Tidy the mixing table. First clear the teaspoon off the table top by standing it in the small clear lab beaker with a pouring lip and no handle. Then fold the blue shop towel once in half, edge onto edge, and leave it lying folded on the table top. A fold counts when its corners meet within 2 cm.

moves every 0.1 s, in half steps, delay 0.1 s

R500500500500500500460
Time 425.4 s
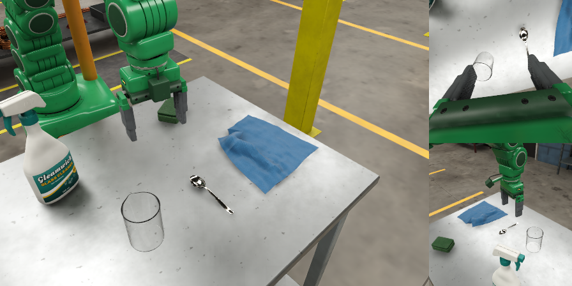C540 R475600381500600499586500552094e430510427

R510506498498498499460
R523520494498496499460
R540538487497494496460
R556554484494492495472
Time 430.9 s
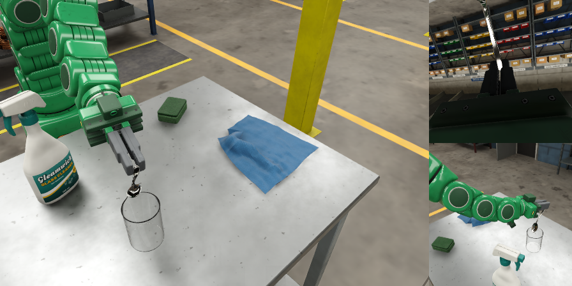C540 R473591346550526417586500552009e425525446

hold
hold
R501500498
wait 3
R500522500
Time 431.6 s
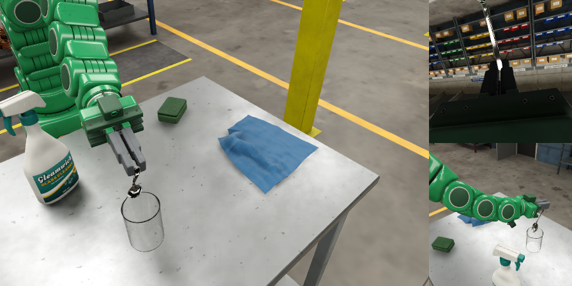C540 R473591345550526417586500552009e426525445

R500546500
R500564500
R502572501
R499574502e536554482
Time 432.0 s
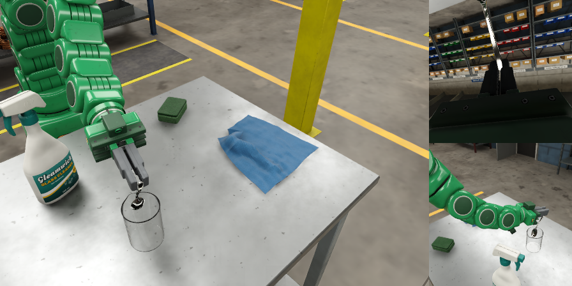C540 R473604345550526417586500552009e431533441

R497566501e533550483
R497554501e522538484
R500534500e514526487
R500526500e510518489
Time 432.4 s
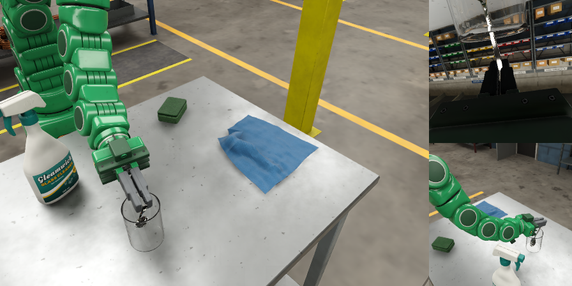C540 R473616345550526417586500552009e436542438

R500524500e507516490
R500514500e505510494
Re503504499
hold
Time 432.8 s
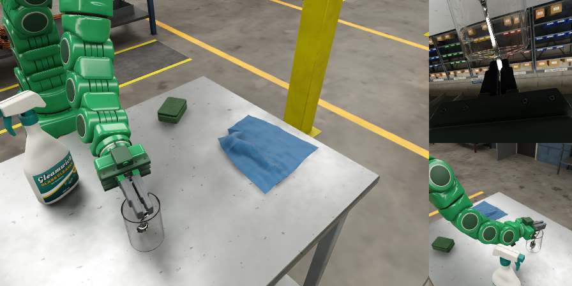C540 R473619345550526418586500552009e437544436

hold
R500500500500500500539
hold
hold
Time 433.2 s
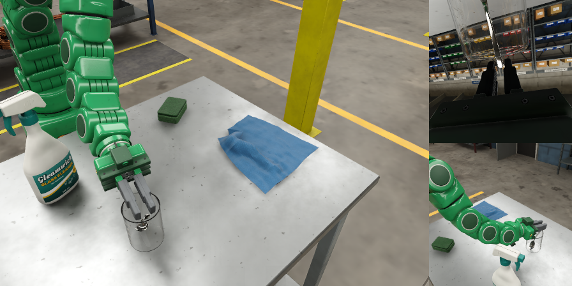C540 R473619345550526418586500552032e437544436

hold
hold
hold
R497488505
R493468514
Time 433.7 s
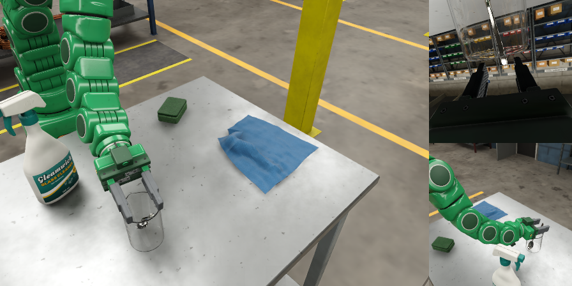C540 R473619345550526418586500552048e437544437

R492448525502500501500
R492434538505500503500
R508454554515502510500e468430558
R537500568531502518500e492442554
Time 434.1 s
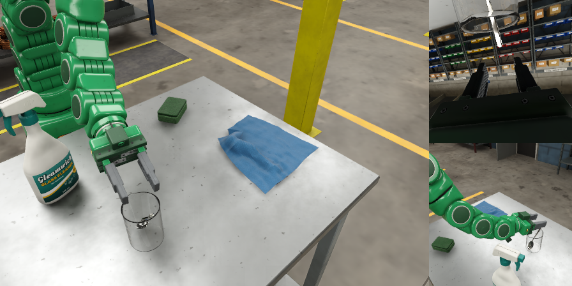C540 R471608352549530418586500552048e431531448

R558532579542502524500
R564548585547502526500
R564552589549502527500
R566552590549500527500
